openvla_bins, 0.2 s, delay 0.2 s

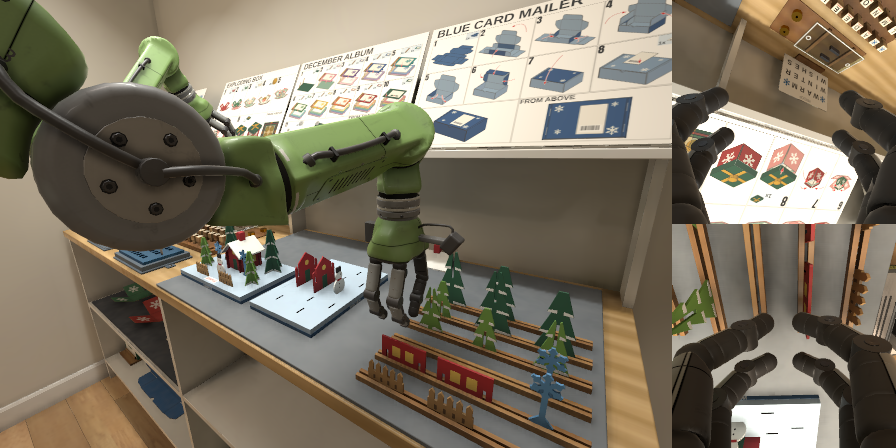R 95 132 476, 5 96 26, -63 24 -74, 13, tips 18 -15 146, 18 14 146, -18 15 146, -18 -14 146. L -358 -240 919, 20 56 80, -98 13 15, 85, tips 18 50 147, 18 -51 146, -18 -51 146, -18 51 146. Base. Camera 348, -5 -96 -27

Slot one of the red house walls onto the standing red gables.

125 143 129 128 128 128 27 128 128 128 128 128 128 128 128 128 128 128 128 128 128 128 128 128 128 171 128 128 128 128 128 128 128 128 128 128 128 128 128 128 128
